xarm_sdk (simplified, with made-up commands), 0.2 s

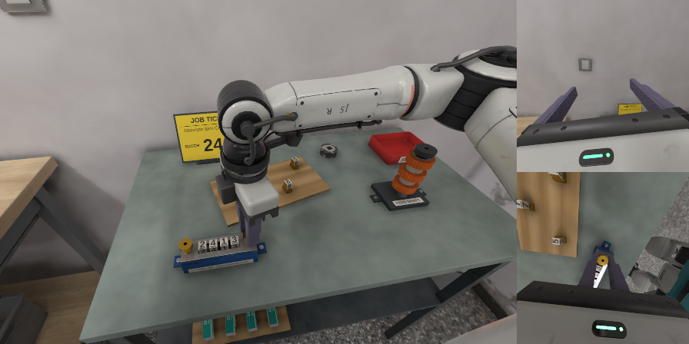R 393 -98 67, 0 0 -100, -100 -8 0, 25. L 480 262 462, 94 -32 -7, -30 -93 22, 128. Base. Head -20 41. Camera 149 -29 452, 70 -26 -66, -34 -94 0
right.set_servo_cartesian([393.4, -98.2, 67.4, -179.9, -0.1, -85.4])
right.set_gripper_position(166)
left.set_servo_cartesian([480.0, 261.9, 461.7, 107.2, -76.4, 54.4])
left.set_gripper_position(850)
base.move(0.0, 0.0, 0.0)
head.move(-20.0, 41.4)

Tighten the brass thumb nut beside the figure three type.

right.set_servo_cartesian([393.5, -98.1, 67.6, -179.9, -0.1, -87.9])
right.set_gripper_position(0)
base.move(-0.1, 0.0, 0.0)
head.move(-19.9, 41.4)
